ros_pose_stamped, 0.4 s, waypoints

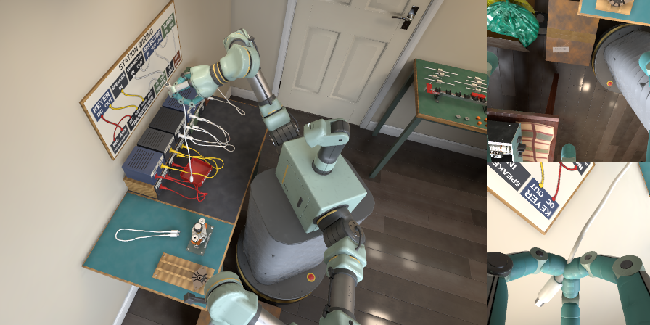R 425 -291 573, 80 -29 -53, 25 96 -15, 0, tips 0 -11 133, 2 1 131, -5 5 131. L 458 282 310, 0 0 -100, 0 -100 0, 142, tips 0 82 147, 71 -41 147, -71 -41 147. Base. Camera 493 380 1190, -24 -51 -83, -93 36 5
right_pose: {position: {x: 0.4251, y: -0.2914, z: 0.5726}, orientation: {x: 0.075, y: 0.872, z: -0.128, w: 0.467}}
right_gripper: {position: 0.0000}
right_thumb: {thumb_x: 0.0000, thumb_y: -0.0108, thumb_z: 0.1325}
right_index: {index_x: 0.0017, index_y: 0.0006, index_z: 0.1312}
right_middle: {middle_x: -0.0052, middle_y: 0.0052, middle_z: 0.1309}
left_pose: {position: {x: 0.4581, y: 0.2817, z: 0.3101}, orientation: {x: 1.000, y: 0.001, z: -0.001, w: 0.001}}
left_gripper: {position: 0.1421}
left_thumb: {thumb_x: 0.0000, thumb_y: 0.0820, thumb_z: 0.1466}
left_index: {index_x: 0.0711, index_y: -0.0410, index_z: 0.1465}
left_middle: {middle_x: -0.0711, middle_y: -0.0410, middle_z: 0.1465}
base: {forward: 0.0000, left: 0.0000, turn_left: 0.000}

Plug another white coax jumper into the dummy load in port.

right_pose: {position: {x: 0.4245, y: -0.2913, z: 0.5730}, orientation: {x: 0.075, y: 0.872, z: -0.128, w: 0.467}}
right_thumb: {thumb_x: 0.0000, thumb_y: 0.0014, thumb_z: 0.1240}
right_index: {index_x: -0.0122, index_y: -0.0066, index_z: 0.1187}
right_middle: {middle_x: 0.0066, middle_y: -0.0040, middle_z: 0.1195}
left_pose: {position: {x: 0.4578, y: 0.2823, z: 0.3099}, orientation: {x: 1.000, y: 0.001, z: -0.001, w: 0.001}}
base: {forward: -0.0012, left: 0.0020, turn_left: -0.213}
